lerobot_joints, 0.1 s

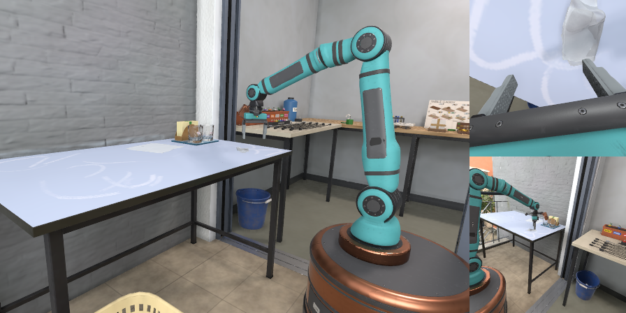R joints 11 6 108 -2 64 38, 681 -124 820, 3 -4 -100, 74 67 -1, 99. Base. Camera 30 1199 1015, 49 -85 -20, -86 -51 4
{"j1.pos": 10.6, "j2.pos": 5.5, "j3.pos": 108.5, "j4.pos": -2.3, "j5.pos": 63.6, "j6.pos": 38.1, "grip.pos": 90, "forward.pos": 0.0, "left.pos": 0.0, "turn_left.pos": 0.0}

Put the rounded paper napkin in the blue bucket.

{"j1.pos": 6.4, "j2.pos": 8.5, "j3.pos": 106.1, "j4.pos": -0.9, "j5.pos": 64.9, "j6.pos": 43.7, "grip.pos": 93, "forward.pos": -0.1, "left.pos": -0.2, "turn_left.pos": 0.0}
